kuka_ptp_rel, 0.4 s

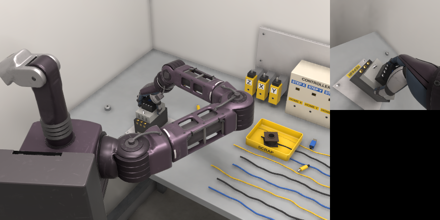R joints 92 58 -94 109 99 -51 -16, 481 -140 85, 1 -1 -100, 46 89 -1, 53, tips 12 6 105, 18 72 105, 3 72 105, -11 71 102, -22 71 92. Torso joints 611. Base. Camera -685 -349 1042, 77 11 -63, 10 -99 -4

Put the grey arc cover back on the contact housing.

PTP_REL {A1 1.12, A2 0.12, A3 0.81, A4 0.10, A5 0.96, A6 -1.48, A7 0.22}
GRIP(69.1)
SET_thumb({thumb_x -0.4, thumb_y -19.5, thumb_z 0.0})
SET_index({index_x 0.0, index_y 15.7, index_z 0.0})
SET_middle({middle_x 0.0, middle_y 13.4, middle_z 0.1})
SET_ring({ring_x -0.1, ring_y 13.3, ring_z 0.0})
SET_little({little_x -0.2, little_y 9.6, little_z -2.1})
